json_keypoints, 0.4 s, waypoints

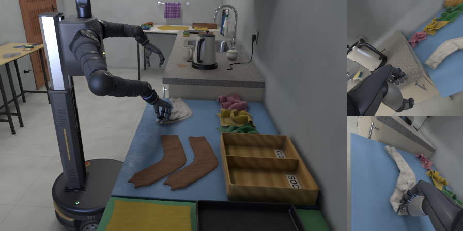R 413 -221 24, 3 2 -100, 86 51 3, 0, tips 15 39 126, 21 52 126, 4 50 126, -13 47 122, -27 49 109. L 409 188 197, 0 0 -100, -99 10 0, 52, tips 15 -13 124, 21 -80 125, 4 -81 125, -13 -81 122, -28 -83 109. Base. Camera 291 -1519 670, 13 89 -43, 99 -13 2
{"right": {"points": [409.3, -223.6, 143.9, 404.0, -226.3, 23.6, 421.1, -216.0, 24.3], "thumb": [14.8, 39.1, 125.5], "index": [21.1, 52.2, 126.1], "middle": [4.3, 50.4, 126.5], "ring": [-12.7, 47.3, 121.9], "little": [-27.2, 49.0, 109.4]}, "left": {"points": [409.4, 187.6, 317.2, 373.3, 191.9, 197.2, 445.2, 184.3, 197.1], "thumb": [14.9, -13.0, 124.3], "index": [21.2, -80.0, 125.1], "middle": [3.7, -80.6, 125.3], "ring": [-12.6, -80.7, 121.9], "little": [-27.8, -82.9, 109.0]}, "base": [0.0, 0.0, 0.000]}

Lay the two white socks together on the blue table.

{"right": {"points": [393.4, -243.2, 159.7, 381.4, -251.9, 40.1, 398.0, -239.9, 39.4], "thumb": [16.8, 60.0, 117.7], "index": [20.4, 41.6, 122.0], "middle": [4.7, 43.1, 122.9], "ring": [-12.7, 47.2, 121.9], "little": [-27.6, 49.4, 109.4]}, "left": {"points": [409.1, 187.8, 317.3, 373.2, 192.0, 197.3, 444.9, 184.4, 197.2], "thumb": [15.0, -12.7, 124.0], "middle": [3.7, -80.9, 125.0], "ring": [-12.5, -80.9, 121.9], "little": [-27.5, -82.8, 109.3]}}
